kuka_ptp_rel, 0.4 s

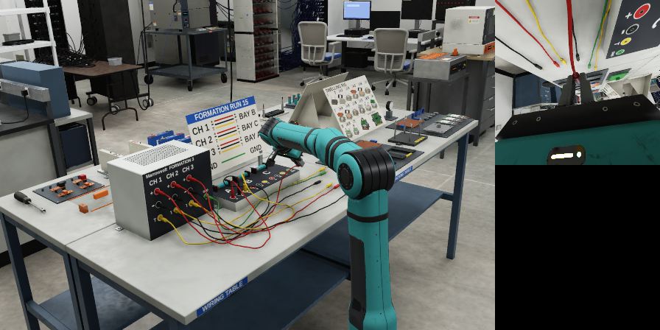R joints 34 1 97 -42 66 78, 552 -490 131, -8 -68 -73, 99 -15 2, 11. Camera -305 1071 795, 54 -77 -35, -83 -56 -5

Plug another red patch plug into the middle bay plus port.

PTP_REL {A1 1.28, A2 3.98, A3 -10.32, A4 28.46, A5 13.74, A6 -3.30}
GRIP(0.0)
